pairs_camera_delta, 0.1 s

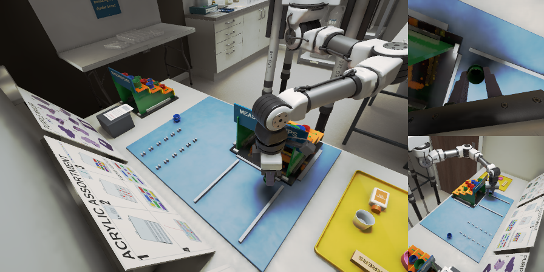R 190 116 580, 19 75 63, -19 66 -73, 29. Base. Camera 554, -9 -75 -66

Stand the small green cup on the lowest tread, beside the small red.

position x=-3 y=-20 z=-18 grip=-5 | base forward=+0 left=+0 turn_left=+0.0
